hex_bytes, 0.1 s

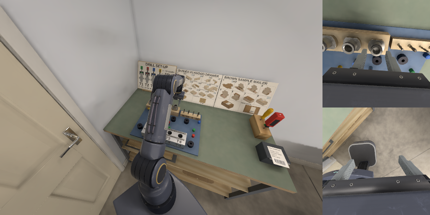R 502 401 -57, 0 100 0, 59 0 -80, 110. L 121 615 663, -1 100 0, 95 1 -32, 46. Base. Head 54 45. Camera 1597, 0 71 71, 100 0 0

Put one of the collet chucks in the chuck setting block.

80080080080080080000080580487980080080095C800800800800800
